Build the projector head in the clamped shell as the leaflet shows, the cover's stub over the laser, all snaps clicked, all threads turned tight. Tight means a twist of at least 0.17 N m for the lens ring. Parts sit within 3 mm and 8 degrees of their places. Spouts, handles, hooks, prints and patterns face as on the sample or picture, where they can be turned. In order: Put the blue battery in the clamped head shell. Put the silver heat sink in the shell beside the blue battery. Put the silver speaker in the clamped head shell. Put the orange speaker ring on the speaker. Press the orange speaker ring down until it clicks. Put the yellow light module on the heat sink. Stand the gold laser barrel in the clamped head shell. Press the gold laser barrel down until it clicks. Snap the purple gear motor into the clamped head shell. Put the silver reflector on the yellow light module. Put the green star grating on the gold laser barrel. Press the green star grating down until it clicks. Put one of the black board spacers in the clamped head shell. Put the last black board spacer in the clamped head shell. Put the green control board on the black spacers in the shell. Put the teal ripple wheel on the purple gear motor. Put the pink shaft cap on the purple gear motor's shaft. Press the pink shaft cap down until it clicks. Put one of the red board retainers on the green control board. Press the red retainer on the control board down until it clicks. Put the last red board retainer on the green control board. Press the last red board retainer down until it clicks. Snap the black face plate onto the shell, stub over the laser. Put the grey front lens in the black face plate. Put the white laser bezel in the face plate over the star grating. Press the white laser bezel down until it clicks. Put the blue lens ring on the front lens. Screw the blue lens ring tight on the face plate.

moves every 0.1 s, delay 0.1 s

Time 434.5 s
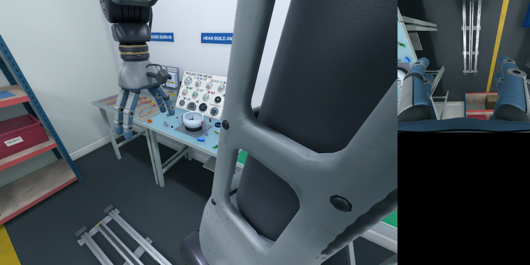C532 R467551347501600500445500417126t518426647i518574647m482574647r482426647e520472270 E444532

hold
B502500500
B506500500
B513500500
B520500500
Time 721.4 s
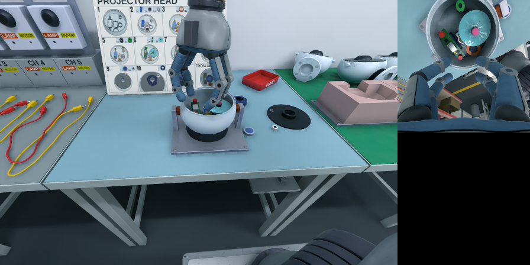C543 R504542331493599487588500452051t519466647i518533647m482534647r482467647e549465254 E496543

R525493509502483500500
R533497512502481499500
R541499515502481499500
R545500517502481499500
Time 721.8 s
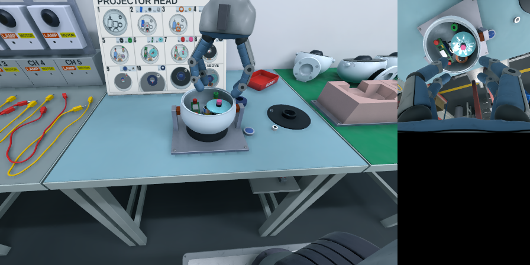C543 R516539336496599488596501474056t519464647i518536647m482536647r482464647e550466253 E496543

R546500517502482499500
R547501517502482499500
R547501517502482500500
R548501517502482500500
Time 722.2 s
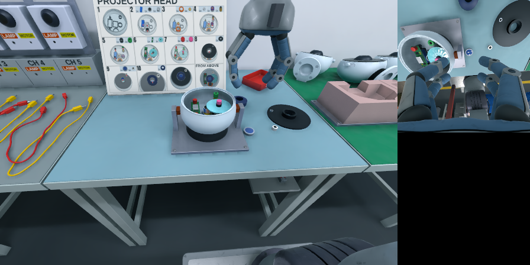C543 R536539343499600490600501501056t519464647i518536647m482536647r482464647e549465255 E496543

R547501516502481500500
R545502516502480500500
R542504515503480500500
R533508512502482500500
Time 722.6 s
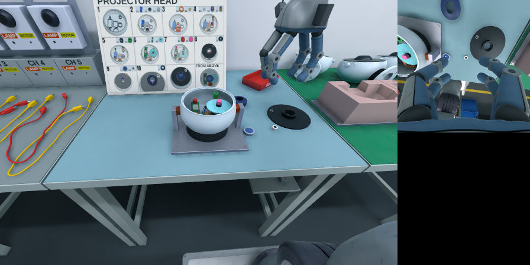C543 R557539351500600493596502529057t519464647i518536647m482536647r482464647e550466260 E496543

R525512509502484500500
R522522508502485500500
R521531506502485500500
R514538505501485501500
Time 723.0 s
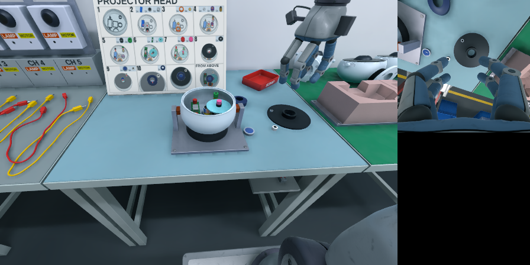C543 R570545355500600496585502552057t519464647i518536647m482536647r482464647e552466265 E496543

R508538503501486501500
R504532501501489500500
R502522500501492500500
R500511500501496500500
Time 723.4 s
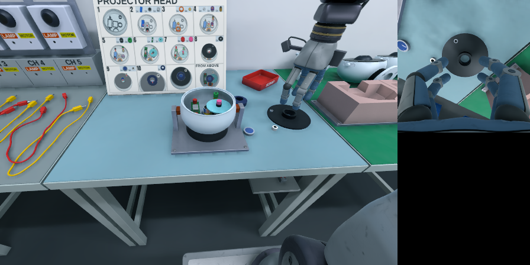C543 R574561357499600497573502568057t519464647i518536647m482536647r482464647e553467270 E496543

R500504500
hold
R500500500
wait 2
R500500500500499500500
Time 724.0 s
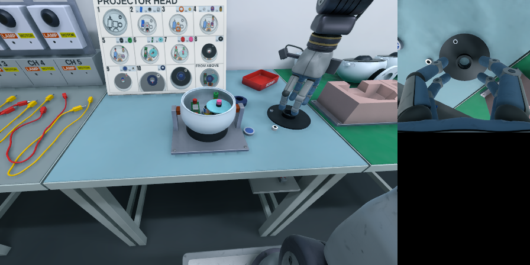C543 R574564356500600498570502571057t519464647i518536647m482536647r482464647e554467271 E496543

hold
hold
R500503500t500502500i500498500m500498500r500502500
R500507500501501500500t500506500i500494500m500494500r500506500
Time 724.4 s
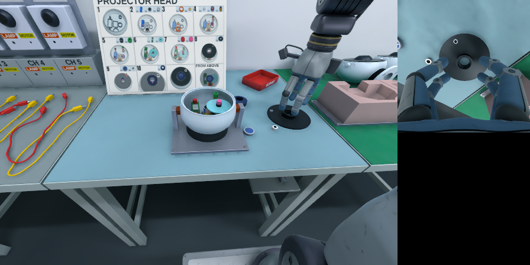C543 R574564356500600498570502572056t519464647i518536647m482536647r482464647e554467271 E496543

R500511500t500509500i500491500m500491500r500509500
R501513500t500505500i500495500m500495500r500505500
R501514501t500505500i500495500m500494500r500505500
R500512500t500504499i500495499m500495499r500504499
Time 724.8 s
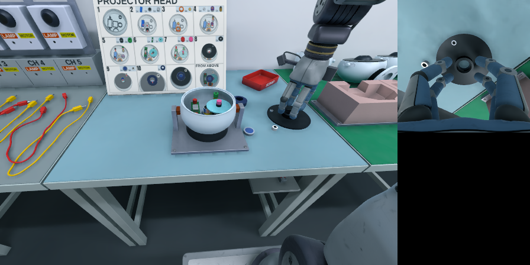C543 R575569357500600499570501571042t519471647i518529647m482529647r482470647e554467272 E496543

R499508500t500514496i500481495m500481495r500519495
R500504500t500502500i500498500m500498500r500502500
R500501500t500505499i500493498m500492498r500507498
Rt500495502i500507502m500506502r500495502
